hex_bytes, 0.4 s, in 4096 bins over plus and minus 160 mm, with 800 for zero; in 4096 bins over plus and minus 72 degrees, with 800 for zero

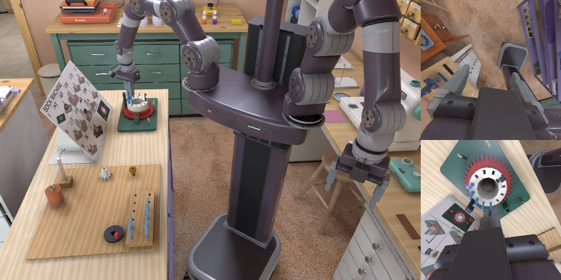R -348 770 1319, 0 100 0, 91 0 -42, 4. L 359 584 546, 0 100 0, -85 0 53, 94. Base. Camera 1738, 2 62 79, 100 -3 0

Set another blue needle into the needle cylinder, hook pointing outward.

7F8804876800800800FF8800800800800800800000800800800
